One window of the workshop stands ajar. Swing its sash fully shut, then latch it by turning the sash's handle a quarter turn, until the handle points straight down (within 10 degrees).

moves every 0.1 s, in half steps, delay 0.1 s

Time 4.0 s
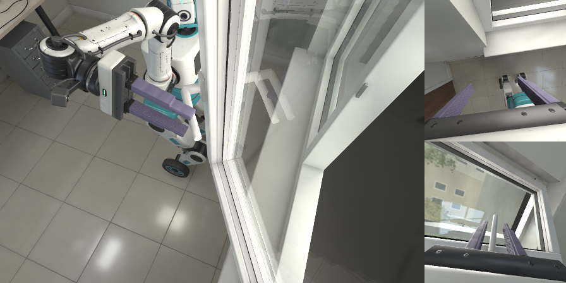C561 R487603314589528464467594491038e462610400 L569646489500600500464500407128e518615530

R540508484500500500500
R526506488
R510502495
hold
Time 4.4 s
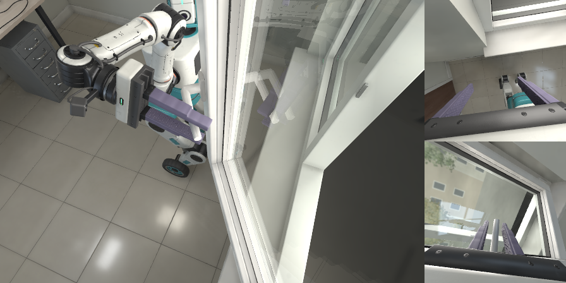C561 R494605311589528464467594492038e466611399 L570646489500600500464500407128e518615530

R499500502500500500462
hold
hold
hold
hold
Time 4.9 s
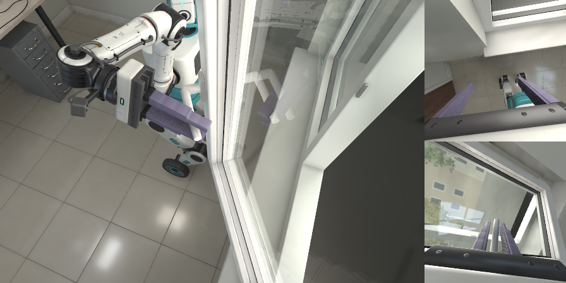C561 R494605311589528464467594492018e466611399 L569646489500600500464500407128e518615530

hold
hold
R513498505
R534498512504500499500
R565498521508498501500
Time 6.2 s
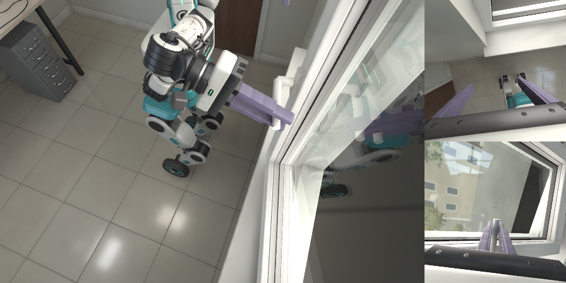C561 R537606317588534468466594506017e484619404 L569646489500600500464500407128e518615530

R568496492
R549496494505502498500
R536496494503506499500
R527496495503506499500
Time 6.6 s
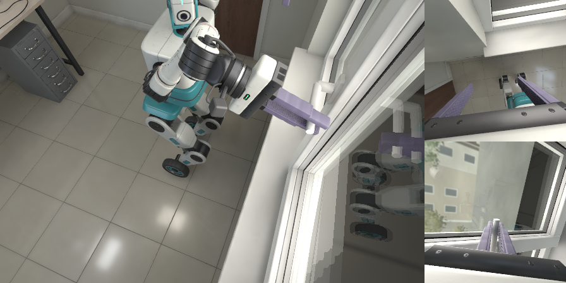C561 R552606314588534467467594511017e488622400 L569646489500600500464500407128e518615530

R522496497501504498500
R515496499501502498500
hold
hold
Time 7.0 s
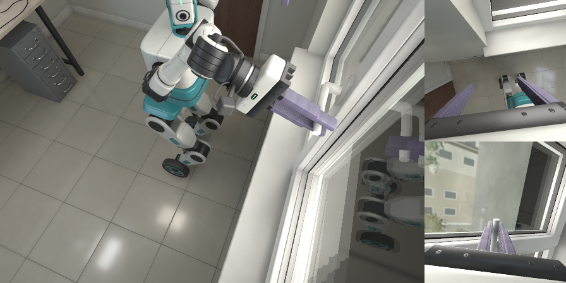C561 R554606313587535465467594512017e490624400 L569646489500600500464500407128e518615530

R515512499515502493500
R515526499533502486500
R516540503543502486500
R517552506546500489500
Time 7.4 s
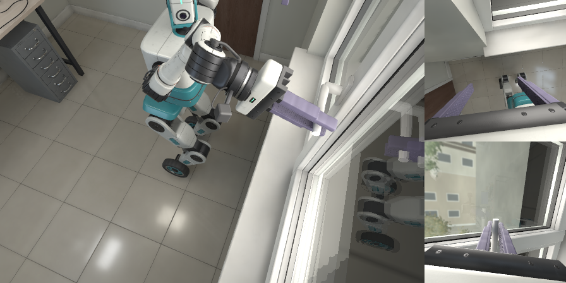C561 R554607314589532469474594523019e490623399 L569646489500600500464500407128e518615530

R518552510546500489500
R519550513546500489500
R520548516545498488500
R520546520544498490500e498498506
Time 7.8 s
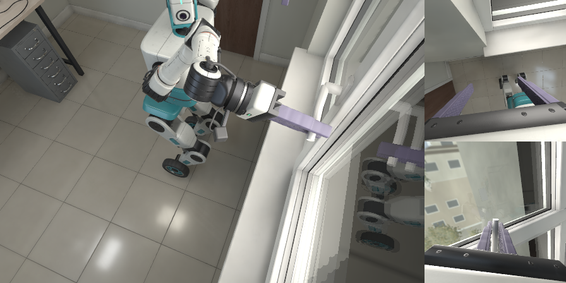C561 R555614316593530477485586549019e490623400 L569646489500600500464500407128e518615530

R524546523544498490500
R525544526544498490500
R525540530544498490500
R525538532544496490500
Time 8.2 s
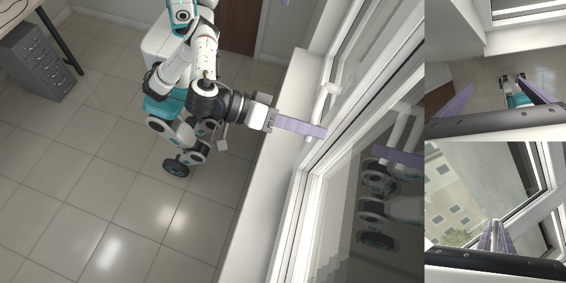C561 R556619319596524485493570571019e489623402 L569646489500600500464500407128e518615530

R526534535544496490500
R525532537544496490500
R526528539544496490500
R526526541543496488500
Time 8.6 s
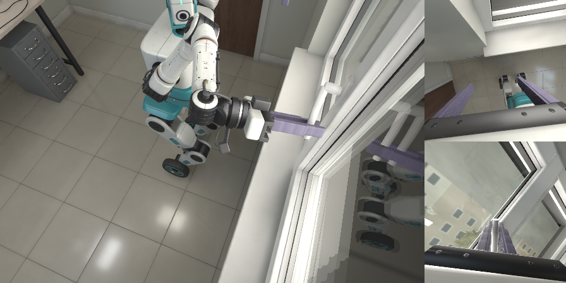C561 R558624324598517491499548588019e489622405 L569646489500600500464500407128e518615530

R525522543543496488500
R524518545542494489500
R522514546542494489500
R522510546542496489500
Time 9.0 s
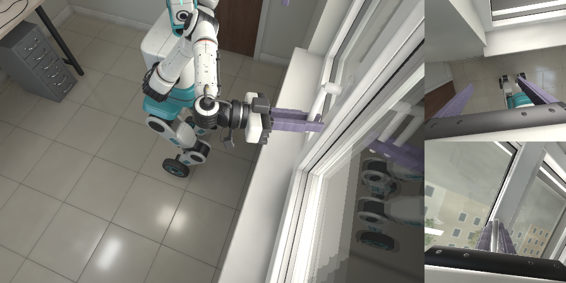C561 R561626331600509495503522598019e488622409 L569646489500600500464500407128e518615530

R522506546541496487500
R520504545538494488500e480488520
R517502536525494494500e480488510
hold
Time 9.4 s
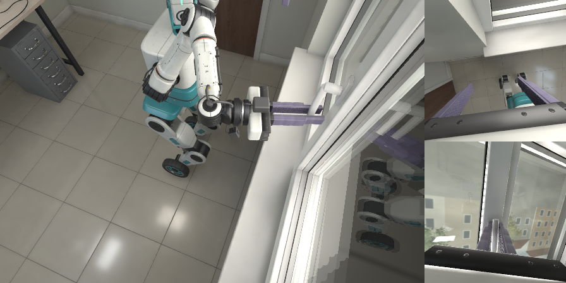C561 R563627337600500496504496600019e486620413 L569646489500600500464500407128e518615530

hold
R511502517
R511502517504496499520
hold
hold
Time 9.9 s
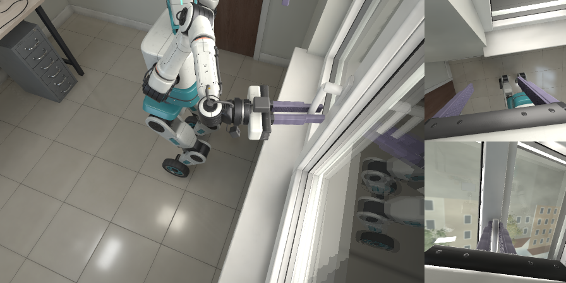C561 R563627337600499497503494600018e485620414 L569646489500600500464500407128e518615530

hold
hold
hold
R494502500502500501515
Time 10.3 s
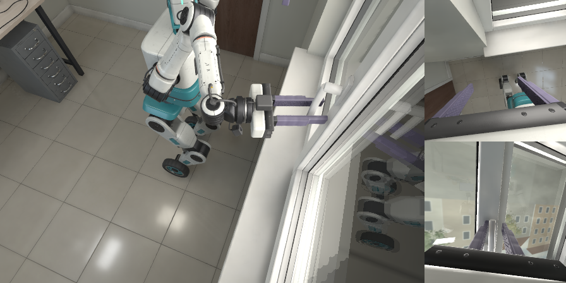C561 R564627339600499498502493600038e485620414 L569646489500600500464500407128e518615530

R470502502
R438500501500500500521
R411500498
R399500498500498500516
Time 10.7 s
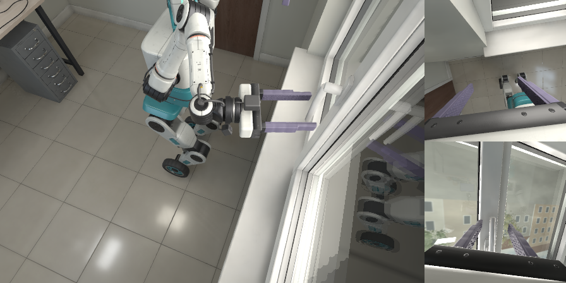C561 R555627339600499498502492600075e483618415 L569646489500600500464500407128e518615530

R398502500
R408502501
R444500501
hold
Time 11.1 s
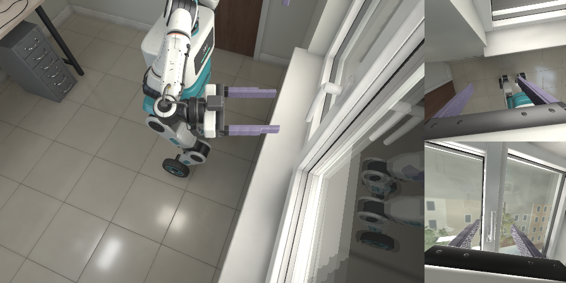C561 R534627339600499498502492600090e474614414 L569646489500600500464500407128e518615530

R501502498
hold
hold
hold
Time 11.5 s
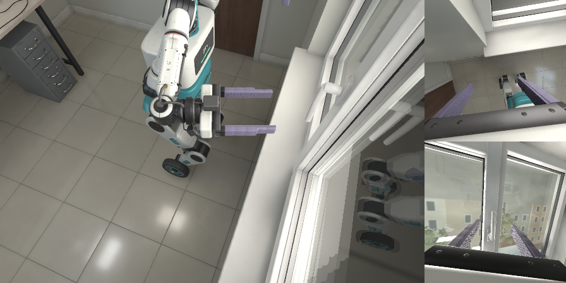C561 R534627339600499499501492600090e473614414 L569646489500600500464500407128e518615530

R500500500
hold
hold
hold
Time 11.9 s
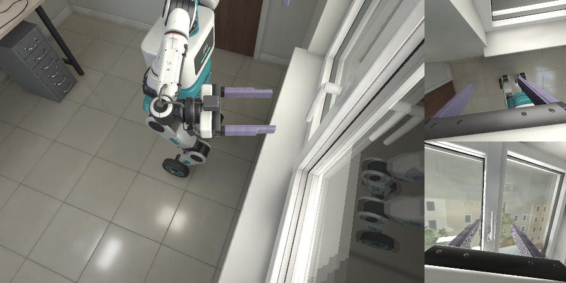C561 R534627339600499499501493600090e473614414 L569646489500600500464500407128e518615530

hold
hold
hold
hold
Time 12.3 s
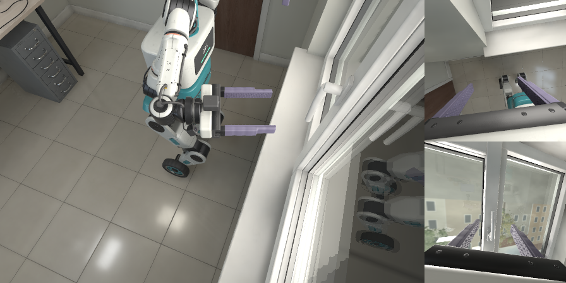C561 R534627339600499499501493600090e473614414 L569646489500600500464500407128e518615530

done
